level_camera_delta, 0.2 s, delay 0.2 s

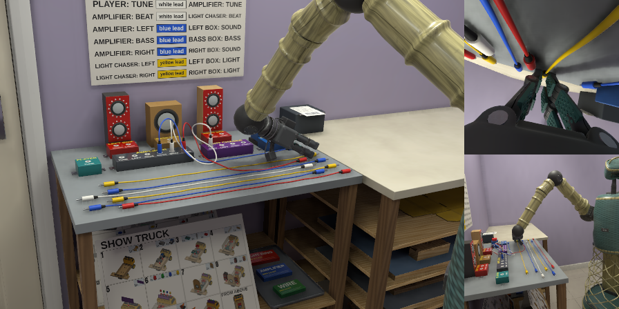R 241 473 1376, 80 47 38, -43 0 90, 11. Base. Camera 503, 1 34 94, 100 -3 0

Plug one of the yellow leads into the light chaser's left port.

R497487499500500502489 B500500500
